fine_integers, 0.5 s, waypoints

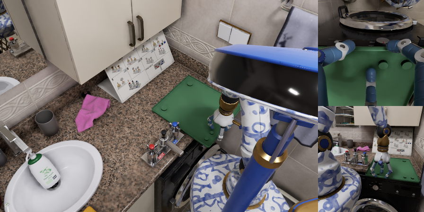R 359 -37 22, 0 0 -100, -10 100 0, 56, tips 0 -36 146, 31 18 146, -31 18 147. Base. Camera -260 428 1071, 61 -17 -77, -26 -97 1
35911,-3739,2182,1534,-31377,5,5569,0,-3604,14648,3087,1803,14640,-3096,1785,14652,0,0,0

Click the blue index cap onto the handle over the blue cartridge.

39731,-2512,2139,1617,-31366,59,5587,0,-3633,14636,3081,1820,14625,-3081,1837,14645,-3,22,-6
